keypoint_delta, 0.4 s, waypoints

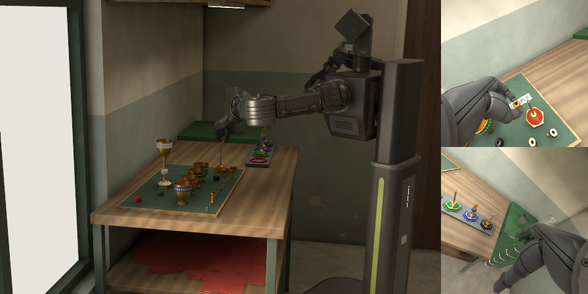R 450 364 2627, 0 100 0, -90 0 43, 81, tips 13 -10 103, 18 89 104, 3 90 105, -11 90 102, -24 88 86. L 20 486 2160, 8 94 33, 97 0 -23, 2, tips 13 -31 104, 13 -53 105, 6 -38 53, -9 -35 47, -18 -35 43. Base. Camera 1394, 0 23 97, 100 -1 0

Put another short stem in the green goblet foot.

R500500500t500500500 L550492658526500478542500491t501491497i501510497m500500500r500500500l500500500 B500500500
